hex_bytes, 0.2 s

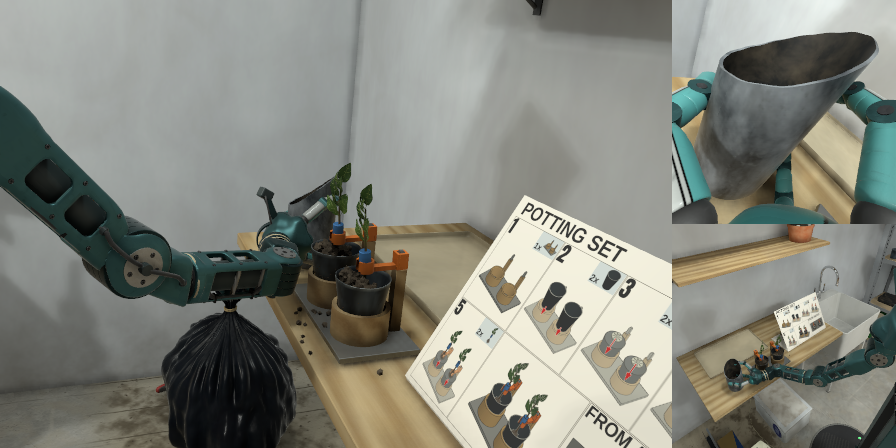R 2 395 1162, 53 -4 85, 85 -1 -53, 102, tips 0 -74 150, 46 27 153, -44 26 153. Base. Camera 1367, 2 32 95, 100 -7 0

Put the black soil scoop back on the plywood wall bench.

7DA800802800800800688800800800800800800800800800800800800
